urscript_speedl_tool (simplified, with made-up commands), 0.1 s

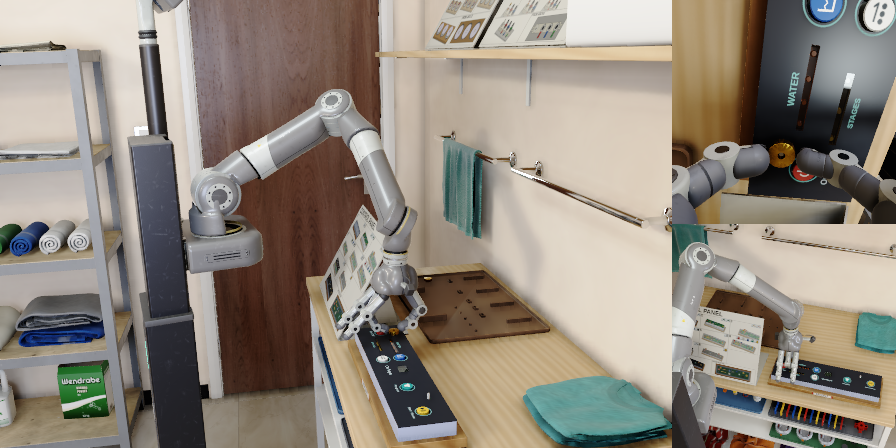R 115 667 1488, -5 100 -1, -97 -5 -25, 22, tips 0 -24 158, 30 126 156, 0 21 161, -30 127 155. Base. Camera 738, -1 26 97, 100 4 0

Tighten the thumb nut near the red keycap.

speedl(in_tool([0.004, 0.003, 0.001, 0.00, 0.09, -2.18]), a=5)
rq_move(211)
set_thumb([0.000, 0.000, 0.000])
set_index([0.000, 0.000, 0.000])
set_middle([0.000, 0.000, 0.000])
set_ring([0.000, 0.000, 0.000])
set_base([0.000, 0.000, 0.00])
